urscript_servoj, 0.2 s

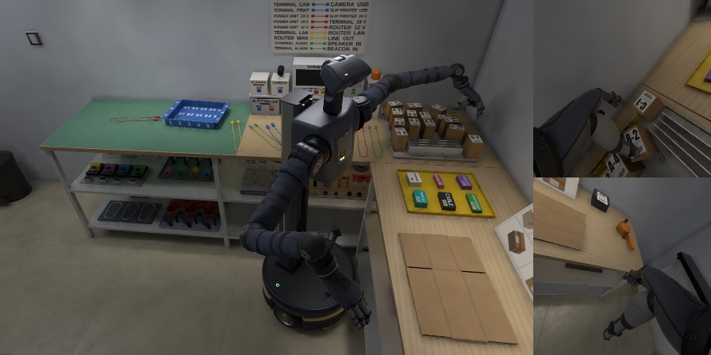R joints -8 64 45 100 72 -90 -8, 415 -576 216, 0 0 -100, 100 0 0, 96, tips 15 -12 123, 21 106 124, 4 106 125, -13 107 122, -28 104 102. L joints 104 91 -91 60 98 -67 -25, 438 733 225, 0 0 -100, -99 -15 0, 89, tips 15 6 124, 24 -99 126, 6 -99 125, -10 -40 66, -21 -39 60. Torso joints 680. Base. Camera 572 -1114 1091, -47 62 -62, 81 59 -3
servoj([-0.1468, 1.1254, 0.7938, 1.7522, 1.2607, -1.5785, -0.1399]) # right
rq_move(0) # right
set_thumb([0.015, -0.012, 0.123]) # right
set_index([0.021, 0.106, 0.124]) # right
set_middle([0.004, 0.106, 0.125]) # right
set_ring([-0.013, 0.107, 0.122]) # right
set_little([-0.028, 0.104, 0.102]) # right
servoj([1.8105, 1.5886, -1.5874, 1.0453, 1.7149, -1.1695, -0.4279]) # left
rq_move(18) # left
set_thumb([0.015, 0.006, 0.124]) # left
set_index([0.024, -0.099, 0.126]) # left
set_middle([0.006, -0.099, 0.125]) # left
set_ring([-0.010, -0.040, 0.066]) # left
set_little([-0.021, -0.039, 0.060]) # left
set_torso([0.680])
set_base([0.000, 0.000, 0.0000])

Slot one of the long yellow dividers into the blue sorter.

servoj([-0.1467, 1.1259, 0.7929, 1.7510, 1.2607, -1.5779, -0.1404]) # right
servoj([1.8045, 1.5600, -1.5682, 0.8891, 1.7537, -1.1981, -0.5624]) # left
set_index([0.024, -0.098, 0.126]) # left
set_base([0.000, 0.000, -0.0001])
